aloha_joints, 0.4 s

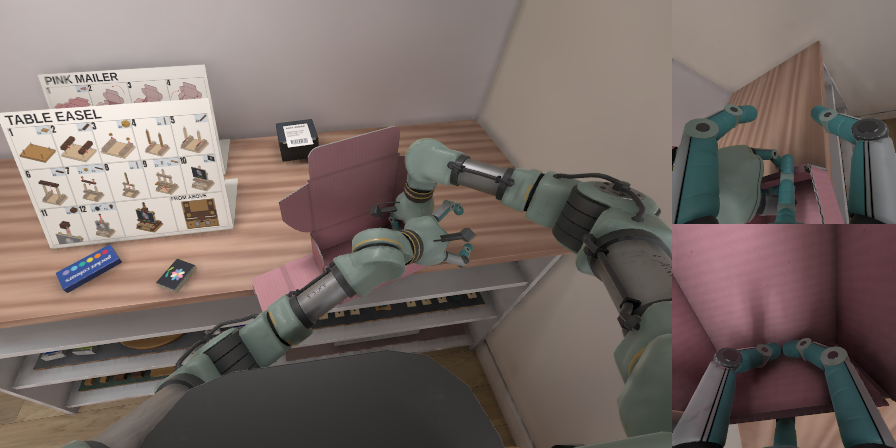R joints 68 36 -82 78 104 -98 96, 558 -250 797, 0 0 -100, 91 -42 0, 9, tips 0 -13 144, 11 1 143, -11 10 146. L joints 37 -10 -60 86 34 -52 101, 483 -308 903, 44 -81 -39, -90 -39 -19, 75, tips 0 43 147, 37 -21 146, -47 -21 148. Torso joints 372. Base. Head -8 49. Camera 101 -13 1404, 65 -9 -75, -14 -99 0
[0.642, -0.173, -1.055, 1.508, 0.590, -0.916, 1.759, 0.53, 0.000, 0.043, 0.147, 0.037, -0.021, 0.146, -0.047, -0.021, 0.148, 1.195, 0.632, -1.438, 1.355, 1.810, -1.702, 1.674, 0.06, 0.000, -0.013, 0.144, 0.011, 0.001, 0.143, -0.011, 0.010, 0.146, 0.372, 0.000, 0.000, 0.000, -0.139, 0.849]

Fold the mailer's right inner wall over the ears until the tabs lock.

[0.571, -0.091, -1.026, 1.837, 0.643, -1.187, 1.910, 0.70, 0.000, 0.043, 0.147, 0.037, -0.021, 0.146, -0.086, -0.018, 0.137, 1.201, 0.633, -1.445, 1.362, 1.810, -1.703, 1.732, 0.00, 0.000, -0.012, 0.144, 0.008, 0.005, 0.143, -0.006, 0.004, 0.143, 0.373, 0.000, 0.000, 0.001, -0.138, 0.848]
